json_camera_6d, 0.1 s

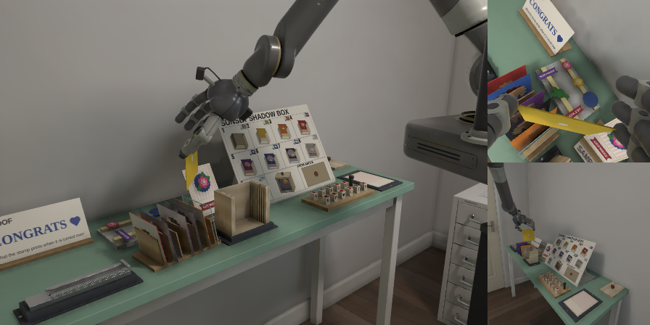R -132 -66 1096, -71 60 36, -2 -54 84, 104, tips 0 -69 176, 30 59 178, 0 59 178, -30 65 178. Camera 538, -1 -96 -29
{"arm": {"position": [-0.132, -0.066, 1.096], "rotation": [-0.701, -0.591, -0.399, -0.025, -0.539, 0.842], "gripper": 0.104, "thumb": [0.000, -0.069, 0.176], "index": [0.030, 0.059, 0.178], "middle": [0.000, 0.059, 0.178], "ring": [-0.030, 0.065, 0.178]}}

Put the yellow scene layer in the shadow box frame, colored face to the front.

{"arm": {"position": [-0.109, -0.078, 1.117], "rotation": [-0.696, -0.682, -0.224, 0.195, -0.479, 0.856], "gripper": 0.089, "thumb": [0.000, -0.063, 0.177], "index": [0.030, 0.058, 0.178], "middle": [0.000, 0.059, 0.178], "ring": [-0.030, 0.058, 0.178]}}
